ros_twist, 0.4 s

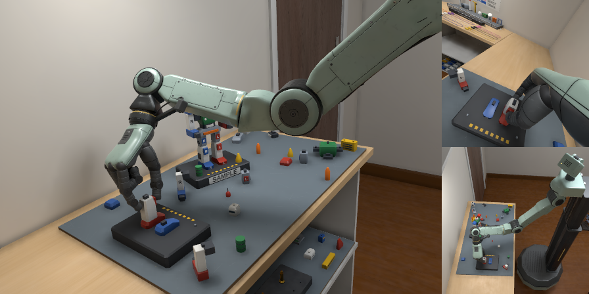R 622 305 100, -23 -1 -97, 5 100 -2, 20, tips 20 27 149, 20 79 150, 9 54 76, -13 52 68. Base. Camera 34 723 476, 60 -71 -36, -78 -62 -8

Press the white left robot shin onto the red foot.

twist: {linear: {x: -0.008, y: -0.048, z: 0.078}, angular: {x: 0.00, y: -0.04, z: -0.08}}
gripper: {position: 0.031}
thumb: {thumb_x: 0.000, thumb_y: -0.023, thumb_z: 0.000}
index: {index_x: -0.003, index_y: 0.028, index_z: 0.000}
middle: {middle_x: 0.000, middle_y: -0.002, middle_z: 0.015}
ring: {ring_x: 0.000, ring_y: -0.004, ring_z: 0.011}
cmd_vel: {linear: {x: 0.000, y: 0.000}, angular: {z: 0.000}}
